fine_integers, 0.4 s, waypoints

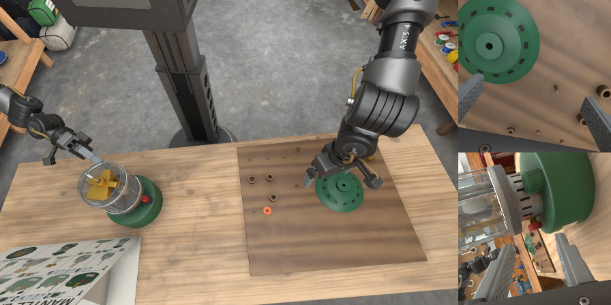R 451 -74 121, 35 88 -31, -12 -29 -95, 46. L 395 607 132, 4 3 -100, 48 -88 0, 110. Base. Camera 651 413 735, -43 -13 -89, -17 98 -6
45115,-7366,12126,-18632,3632,-2529,4586,39459,60663,13193,-30277,-7806,-752,11000,0,0,0

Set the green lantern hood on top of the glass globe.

45151,-7392,12111,-18627,3631,-2527,4586,38281,68419,9952,-30441,-7753,70,11000,4,2,-3
